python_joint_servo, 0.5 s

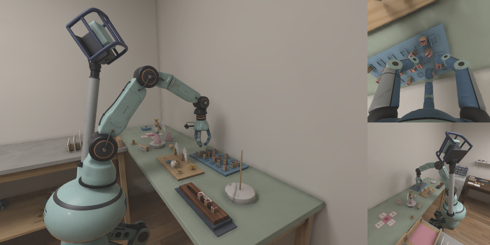R joints -1 19 90 -1 58 -39, 510 8 88, 2 0 -100, 76 65 1, 28, tips 0 -22 146, 19 11 146, -19 11 147. Torso joints 135. Base. Camera -83 -887 458, 46 86 -22, 88 -47 -2
arm.servo_j([-0.018, 0.334, 1.566, -0.009, 1.018, -0.684])
arm.gripper.move(0.028)
arm.move_thumb(0.000, -0.022, 0.146)
arm.move_index(0.019, 0.011, 0.146)
arm.move_middle(-0.019, 0.011, 0.147)
torso.move(0.135)
base.move(0.000, 0.000, 0.000)

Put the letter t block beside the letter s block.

arm.servo_j([-0.019, 0.356, 1.539, -0.004, 1.049, -0.694])
arm.gripper.move(0.027)
arm.move_thumb(0.000, -0.021, 0.146)
arm.move_index(0.020, 0.012, 0.147)
arm.move_middle(-0.018, 0.010, 0.146)
